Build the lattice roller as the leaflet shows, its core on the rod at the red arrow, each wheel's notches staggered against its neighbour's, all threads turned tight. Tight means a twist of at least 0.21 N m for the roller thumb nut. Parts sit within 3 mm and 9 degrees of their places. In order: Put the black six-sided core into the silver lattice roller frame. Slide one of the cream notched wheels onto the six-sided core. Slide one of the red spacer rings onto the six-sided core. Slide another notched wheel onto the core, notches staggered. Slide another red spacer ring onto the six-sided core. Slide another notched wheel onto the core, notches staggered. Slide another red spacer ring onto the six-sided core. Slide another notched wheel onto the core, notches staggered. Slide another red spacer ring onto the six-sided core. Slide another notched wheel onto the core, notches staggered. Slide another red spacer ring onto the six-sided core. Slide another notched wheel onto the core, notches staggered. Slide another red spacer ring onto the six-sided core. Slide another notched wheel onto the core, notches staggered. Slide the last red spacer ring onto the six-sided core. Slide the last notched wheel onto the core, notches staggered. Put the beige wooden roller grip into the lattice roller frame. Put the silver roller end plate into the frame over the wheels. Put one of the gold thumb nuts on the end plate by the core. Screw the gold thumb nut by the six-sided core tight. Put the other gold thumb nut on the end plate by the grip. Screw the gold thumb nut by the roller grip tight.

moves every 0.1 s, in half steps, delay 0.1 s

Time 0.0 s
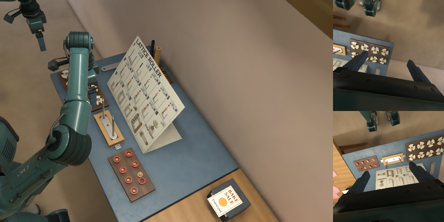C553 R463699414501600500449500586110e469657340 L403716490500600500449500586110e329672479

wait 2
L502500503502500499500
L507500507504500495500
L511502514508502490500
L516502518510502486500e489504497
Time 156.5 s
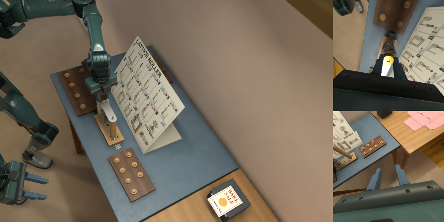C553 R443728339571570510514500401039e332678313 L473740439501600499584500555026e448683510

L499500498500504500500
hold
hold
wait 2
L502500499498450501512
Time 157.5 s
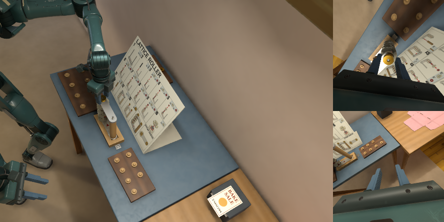C553 R443728339571570510514500401039e332678313 L473740439501600499543501591038e448683510

L500500500500384500500
L501500502500384500500
L501500502500384500500
L500500500498384501500
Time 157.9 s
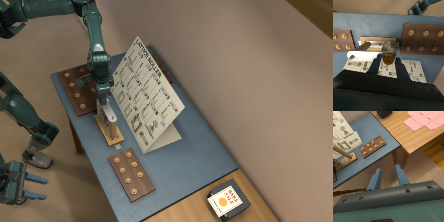C553 R443728339571570510514500401039e332678313 L473740439501600499457501590038e448681510

L500500500498384501500
L500500500500384500500e499488498
L500500500500384500500
L500498500500384500500
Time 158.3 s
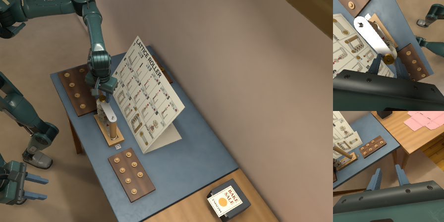C553 R443728339571570510514500401039e332678313 L473740439500600499403500523038e448680510

L500500500500384500500
L500500500500384500500
L500500500500384500500e500490496
L500500500500384500500
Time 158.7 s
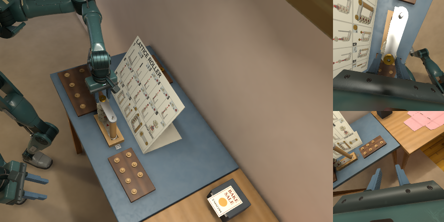C553 R443728339571570510514500401039e332678313 L473740439500600499421500439038e448679510

L500500500500384500500
L500500500500386500500
L500500500500384500500e498486497
L500500500500382500500
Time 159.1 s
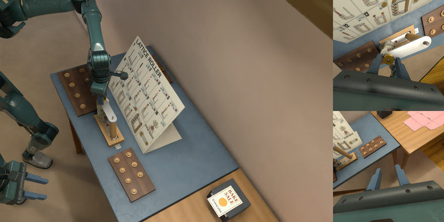C553 R443728339571570510514500401039e332678313 L473740439500600499497499400038e448677509

L500500500500384500500
L500500500500386500500
L500500500500386500500
L500500500500384500500e498488497
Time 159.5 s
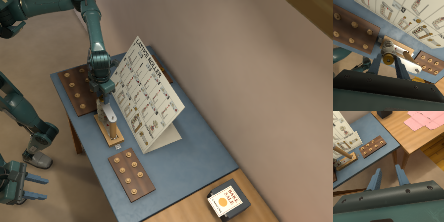C553 R443728339571570510514500401039e332678313 L473740439501600499568499427038e447675509

L500500500500392500500
L500500500500434500500
L500500500498476501500
hold
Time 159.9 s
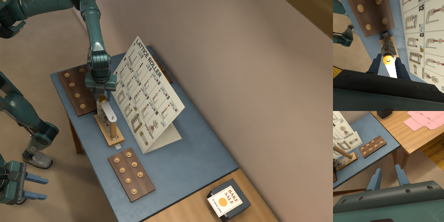C553 R443728339571570510514500401039e332678313 L473740439501600499600499502038e447673508

hold
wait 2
L500500500500500500462
hold
hold
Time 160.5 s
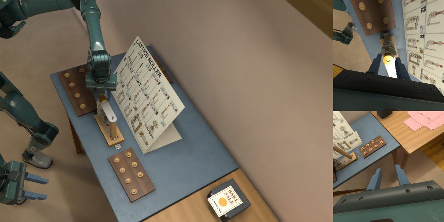C553 R443728339571570510514500401039e332678313 L473740438500600498600500504037e447673509

hold
hold
hold
L500500500500528500500
L500500500500574500500
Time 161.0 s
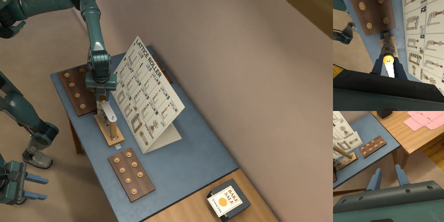C553 R443728339571570510514500401039e332678313 L473740438500600498600500504027e447673509

L500500500500606500500e502506499
L502500499500616500500
L500500500502616499500
L500500500500616500500
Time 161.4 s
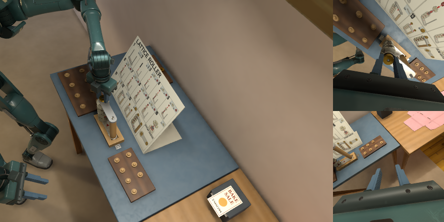C553 R443728339571570510514500401039e332678313 L473740438500600499585499448027e447674509

L500500500500616500500
L500500500500616500500e502506499
L500500500500618500500
L499500498500618500500
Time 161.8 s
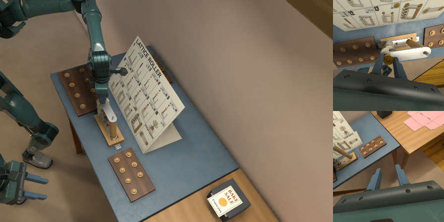C553 R443728339571570510514500401039e332678313 L474740439500600499502499400027e448677509

L499500498500616500500
L500500500500616500500
L500500500498618501500e499500503
L500500500498618501500
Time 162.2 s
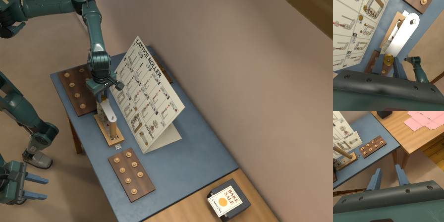C553 R443728339571570510514500401039e332678313 L473740438500600500424500435027e448679509

L499500498500616500500
L499500498500616500500
L500500500500616500500
L500500500500616500500
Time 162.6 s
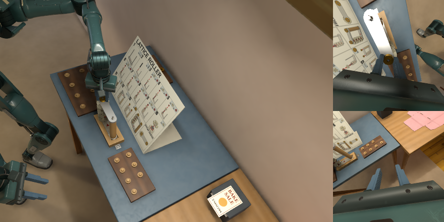C553 R443728339571570510514500401039e332678313 L473740438500600499402501519026e448680509

L500500500500616500500
L500500500500616500500e500500500
L500500500500616500500
L500500500500616500500
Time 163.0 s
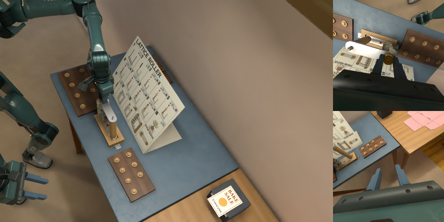C553 R443728339571570510514500401039e332678313 L473740438500600499453501588026e448681510

L500500500500616500500
L500500500500618500500
L500500500500618500500e500500500
L500500500500616500500
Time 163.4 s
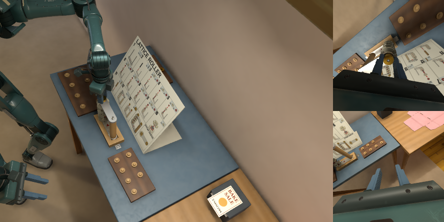C553 R443728339571570510514500401039e332678313 L473740439500600499539501592026e448683510

L500500500500590500500
L500500500500542500500
hold
hold
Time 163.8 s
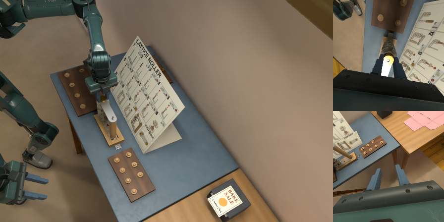C553 R443728339571570510514500401039e332678313 L473740439500600499586500551026e448683510

L500500500500450500512
L500500500500402500500
L500500500500386500500
L499500498500384500500e499488498
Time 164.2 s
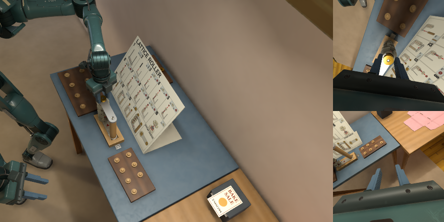C553 R443728339571570510514500401039e332678313 L473740439500600499561500579037e448683510

L500500500500382500500
L500500500500386500500
L500500500500384500500
L500500500500382500500
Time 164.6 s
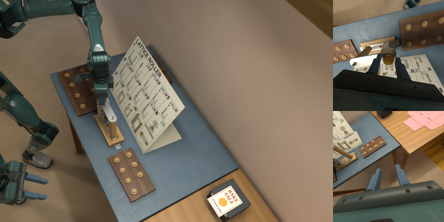C553 R443728339571570510514500401039e332678313 L473740439500600499478501598038e448681510

L500500500500384500500
L500500500500384500500e498490501
L500500500500386500500
L500500500500384500500
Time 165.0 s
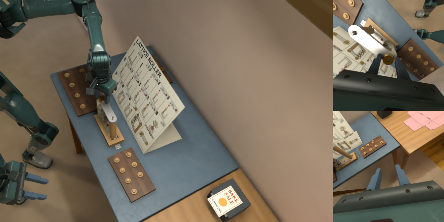C553 R443728339571570510514500401039e332678313 L473740439500600499410500544038e448680510

L501500502500384500500
L501500502500386500500
L500500500500384500500e499490498
L500500500500384500500
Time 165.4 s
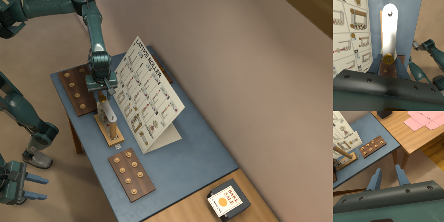C553 R443728339571570510514500401039e332678313 L473740439500600499405500468038e448680510

L500500500500384500500
L500502500500382500500
L500500500500382500500e498484497
L500498500500384500500
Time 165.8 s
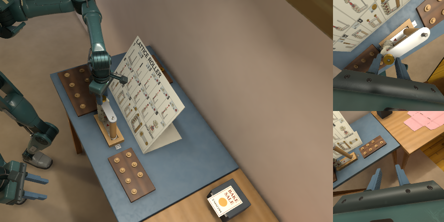C553 R443728339571570510514500401039e332678313 L473740439500600499465499406038e448678510

L500498500500386500500
L500502500500384500500
L500500500500384500500
L500500500501384502500
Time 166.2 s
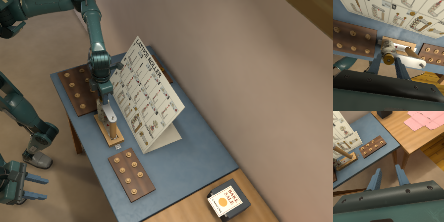C553 R443728339571570510514500401039e332678313 L473740439500600498560499420038e447675509

L500500500501382502500
L500500500500390500500
L500500500500434500500e498488497
L500500500500478500500
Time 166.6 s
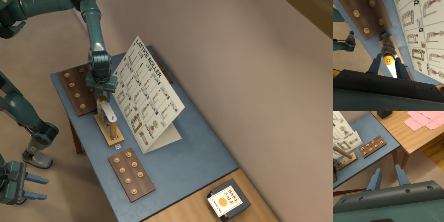C553 R443728339571570510514500401039e332678313 L473740439500600499600500495038e447674509

hold
hold
L498500501500502500462
hold
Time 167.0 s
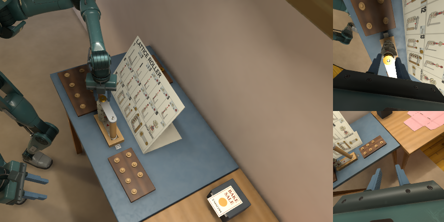C553 R443728339571570510514500401039e332678313 L474740439500600499600500505038e447673509

L500500500
hold
L500500500500508500500
L500500500500546500500
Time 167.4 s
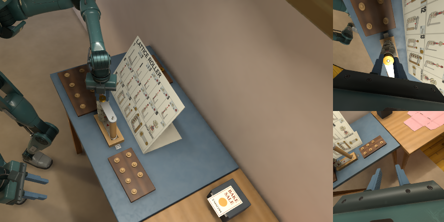C553 R443728339571570510514500401039e332678313 L473740439500600499600500503027e447673509

L502500499500586500500
L502500499500604500500
L500500500500608500500
L500500500500608500500
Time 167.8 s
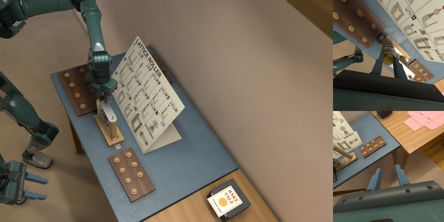C553 R443728339571570510514500401039e332678313 L474740439500600499582499442027e447675509

L500500500500610500500e502506499
L500500500500610500500
L500500500500608500500
L500500500500608500500
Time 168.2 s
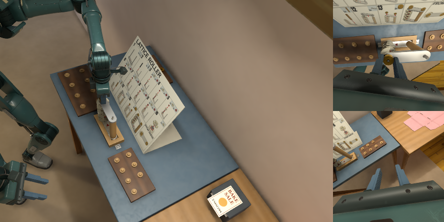C553 R443728339571570510514500401039e332678313 L474740439500600499522499402027e448676509

L500500500500608500500
L499500498500608500500e500502500
L499500498500608500500
L499500498498608501500
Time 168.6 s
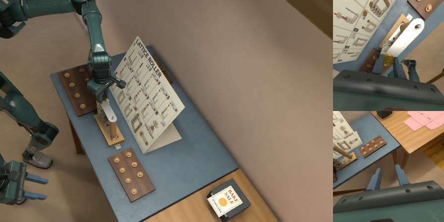C553 R443728339571570510514500401039e332678313 L474740438500600500435500424026e448678509

L500500500498610501500
L499500498498610501500
L499500498500610500500e500502500
L499500498500610500500
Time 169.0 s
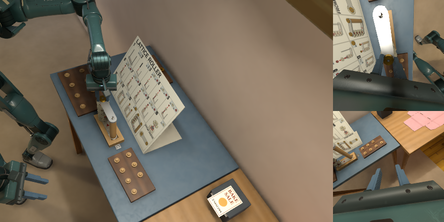C553 R443728339571570510514500401039e332678313 L474740438500600499400500497026e448680509

L497500499500610500500
L498500501500612500500
L498500501500612500500
L500500500500612500500e500498500
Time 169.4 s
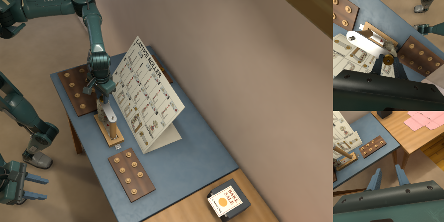C553 R443728339571570510514500401039e332678313 L473740438501600499430501572029e448681510

L500500500500612500500
L500500500500610500500
L500500500500604500500
L500500500500564500500
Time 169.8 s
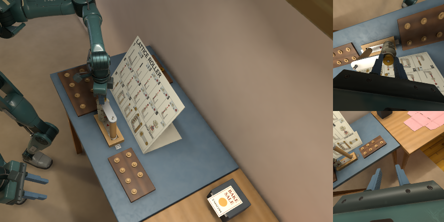C553 R443728339571570510514500401039e332678313 L473741439500600499506501600028e448682510

hold
hold
L502500499500500500500
hold
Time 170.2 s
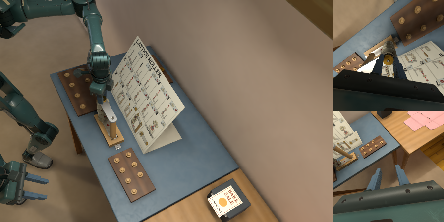C553 R443728339571570510514500401039e332678313 L473740439500600499525501597026e448682510

hold
L500500500500542500500
L500500500500586500500
L500500500500602500500
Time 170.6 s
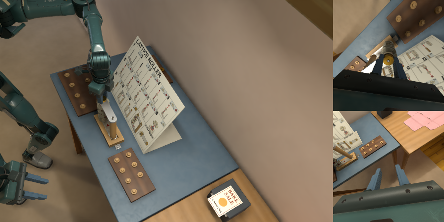C553 R443728339571570510514500401039e332678313 L473741439500600499545501589027e448683510

L500500500500598500500e501498497
L500500500500562500500
L500500500500522500500
hold
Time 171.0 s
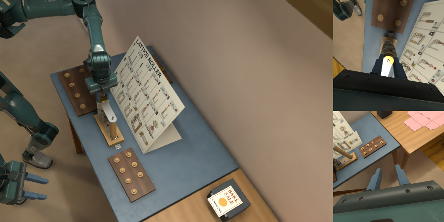C553 R443728339571570510514500401039e332678313 L473741439500600499586500551027e449683510

hold
L499500498500498500515
hold
L500500500
hold
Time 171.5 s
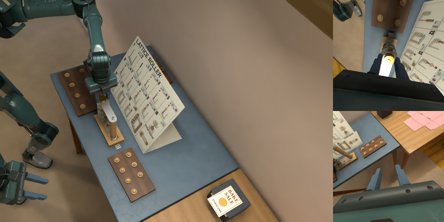C553 R443728339571570510514500401039e332678313 L473741438500600499586500551039e449683510

L500496500
L500478500
L499456503500498500500
L498450515501482502500
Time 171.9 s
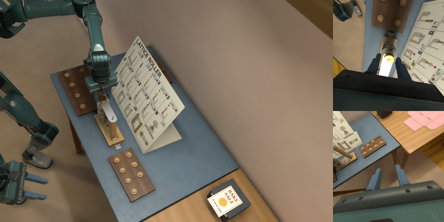C553 R443728339571570510514500401039e332678313 L473739439500600499586500551041e448682510

L495456529501460502500
L491476546504438502500
L488494560505420504500
L488504564503414505500
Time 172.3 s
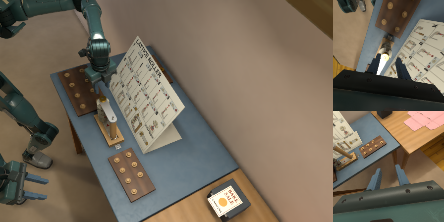C553 R443728339571570510514500401039e332678313 L472730445499600500568500574041e447678515

L489504566501412506500e479498560
L490504563501412506500
L491504562501412506500
L492504564500412507500
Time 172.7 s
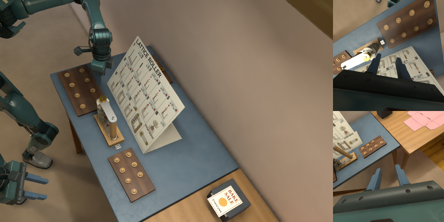C553 R443728339571570510514500401039e332678313 L469730459495600499507501600041e442679528

L492504564498412508500
L494504563497412507500
L495504564499412506500e457506560
L495502564498412504500
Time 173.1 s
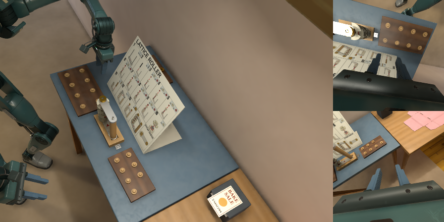C553 R443728339571570510514500401039e332678313 L468731471491599494450501587041e434681542

L497502563495414503500
L501504566493414504500
L505506568493414504500
L512510568491414501500
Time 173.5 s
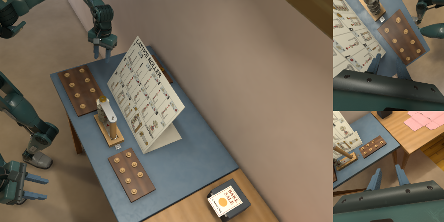C553 R443728339571570510514500401039e332678313 L467732488496599484404501528041e422685555

L520514570488412500500
L533518571483414499500
L547522572480418494500
L562528565476428489500
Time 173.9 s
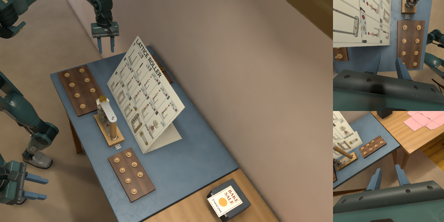C553 R443728339571570510514500401039e332678313 L471735504510596475407500462041e408689565

L577534560474436485500
L587538552474446481500
L590538543476456477500
L590538536481462477500
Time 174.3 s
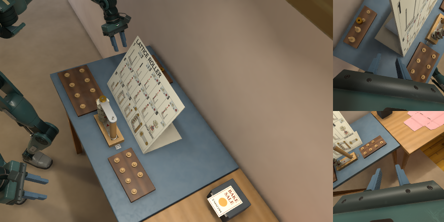C553 R443728339571570510514500401039e332678313 L487742518534588468437496423041e401691568

L590538531482466476500
L584536521486474481500
L575532510489482486500
L567528498493488488500
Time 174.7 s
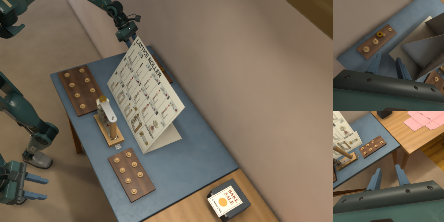C553 R443728339571570510514500401039e332678313 L506750526556577468458493410041e406692566

Re500502500 L563526491495492492500e553496467
L560526486495496496500
L560522484494498499500
L558526480496500500500
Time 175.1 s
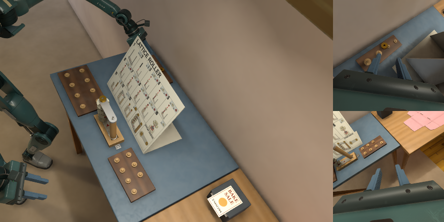C553 R443728339571570510514500401039e332678313 L521756525562571468464490407041e418691559

L557524478496502500500
L553522479496502500500
L547520480496502500500
L528512488
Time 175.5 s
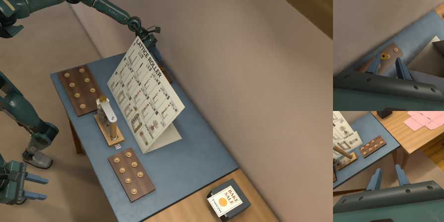C553 R443728339571570510514500401039e332678313 L533762521562571465464486408041e429696548

hold
hold
hold
L505518504499500498497
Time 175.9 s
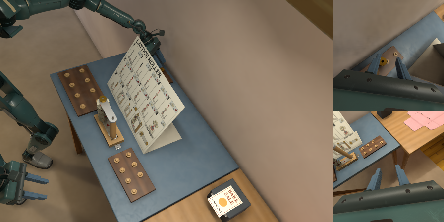C553 R443728339571570510514500401039e332678313 L537763520561570464463485408041e432699545

L510534508499502498500
L509538506
L504530502
L501526502
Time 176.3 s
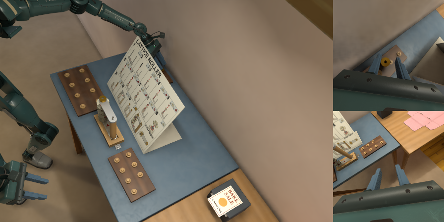C553 R443728339571570510514500401039e332678313 L538769521561570463462485409038e434703541

L501524502
L500516500
hold
hold
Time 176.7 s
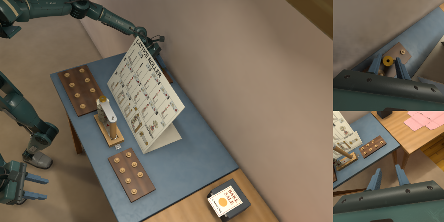C553 R443728339571570510514500401039e332678313 L538774521562570463462485409038e435707539

L500500500500500500462
hold
hold
hold
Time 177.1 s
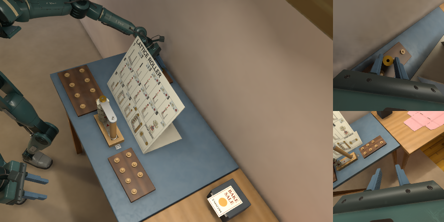C553 R443728339571570510514500401039e332678313 L538774521562570463462485409027e435707539

hold
hold
L500486500
L499464498
L490444499
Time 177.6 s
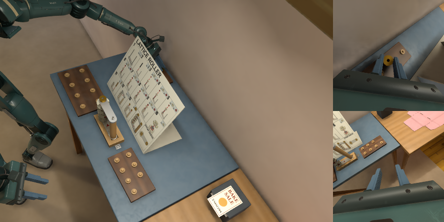C553 R443728339571570510514500401039e332678313 L538773521562570463462485409026e435706540

L477436500502502499500
L457440506503502498500
L431450510504502500500
L416458512504502500500
